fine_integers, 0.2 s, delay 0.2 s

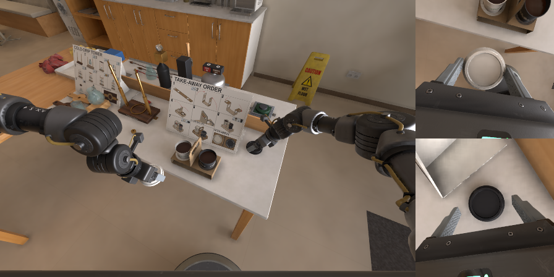R 671 -248 44, 32 28 -90, 66 -75 0, 105. L 423 199 193, 33 -15 -93, -43 -90 0, 84. Base. Head 0 50. Camera 127 0 734, 64 0 -77, 0 -100 0
67146,-24781,4411,-27372,-10279,-6118,10468,42306,19948,19321,29403,-6621,5480,8372,0,0,0,15,8729

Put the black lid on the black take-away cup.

67323,-24382,1744,-27374,-10276,-6116,9869,42304,19969,19323,29401,-6621,5482,8131,3,0,0,42,8727
